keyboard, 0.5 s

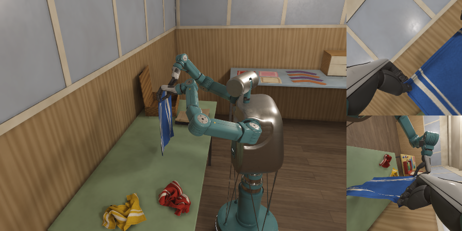R -49 578 1685, -57 82 -4, 2 -4 -100, 0, tips 10 46 123, 20 38 120, 5 57 128. L -102 578 1451, -56 82 13, 80 58 -18, 0, tips 17 -38 125, 22 -51 126, 5 -43 123. Base. Camera 1040, -1 43 90, 100 3 0

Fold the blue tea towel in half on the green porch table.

-
